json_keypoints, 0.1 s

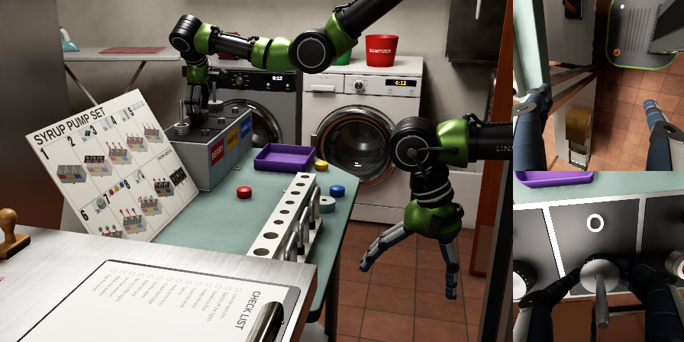R 703 -360 958, 1 2 -100, 3 100 2, 43, tips 0 -30 144, 12 30 146, -12 30 146. L 130 219 846, 25 0 -97, -97 3 -25, 126, tips 0 75 145, 12 -74 147, -12 -74 147. Base. Camera 181 1076 1340, 23 -91 -34, -97 -24 -1
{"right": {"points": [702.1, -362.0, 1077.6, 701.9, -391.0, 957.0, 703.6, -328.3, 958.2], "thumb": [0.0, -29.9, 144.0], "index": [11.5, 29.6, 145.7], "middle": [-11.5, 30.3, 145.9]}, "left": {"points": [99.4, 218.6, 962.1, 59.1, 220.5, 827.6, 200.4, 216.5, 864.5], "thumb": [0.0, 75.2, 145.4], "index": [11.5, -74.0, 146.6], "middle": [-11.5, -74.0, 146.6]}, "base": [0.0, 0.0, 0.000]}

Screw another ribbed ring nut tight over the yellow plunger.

{"right": {"points": [702.1, -360.4, 1077.4, 689.5, -381.5, 957.4, 714.2, -339.7, 957.4], "thumb": [0.0, -23.9, 142.5], "index": [11.5, 24.6, 144.7], "middle": [-11.5, 24.8, 144.9]}, "left": {"points": [100.0, 218.6, 962.1, 59.6, 220.5, 827.6, 200.9, 216.5, 864.4], "index": [11.5, -74.1, 146.5], "middle": [-11.5, -74.1, 146.5]}, "base": [0.0, 0.1, 0.000]}
